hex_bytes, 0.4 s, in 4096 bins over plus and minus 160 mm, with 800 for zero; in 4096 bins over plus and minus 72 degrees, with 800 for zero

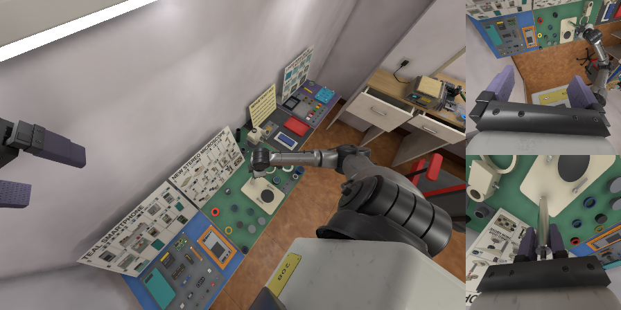R 119 763 286, 0 100 0, 18 0 -98, 24. L -277 218 78, 27 96 5, 82 -26 50, 94. Base. Camera 971, 0 89 46, 100 0 0

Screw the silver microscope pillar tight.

7F27FE807807806D54E40800800800800800800000800800800
